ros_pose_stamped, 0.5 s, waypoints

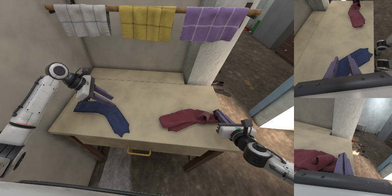R 525 -355 824, 92 0 -40, 3 -100 8, 4. L 509 240 880, 19 -53 -83, -94 -33 0, 38. Base. Head 6 49. Camera 148 8 1339, 66 7 -75, 10 -100 0
right_pose: {position: {x: 0.5250, y: -0.3550, z: 0.8240}, orientation: {x: 0.836, y: 0.034, z: 0.547, w: 0.025}}
right_gripper: {position: 0.0036}
left_pose: {position: {x: 0.5091, y: 0.2404, z: 0.8797}, orientation: {x: 0.781, y: -0.551, z: 0.241, w: 0.169}}
left_gripper: {position: 0.0381}
base: {forward: 0.0000, left: 0.0000, turn_left: 0.000}
head: {pan: 0.099, tilt: 0.850}

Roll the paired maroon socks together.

right_pose: {position: {x: 0.5265, y: -0.3316, z: 0.8411}, orientation: {x: 0.853, y: 0.156, z: 0.493, w: 0.079}}
right_gripper: {position: 0.0003}
left_pose: {position: {x: 0.5093, y: 0.2405, z: 0.8798}, orientation: {x: 0.780, y: -0.551, z: 0.241, w: 0.169}}
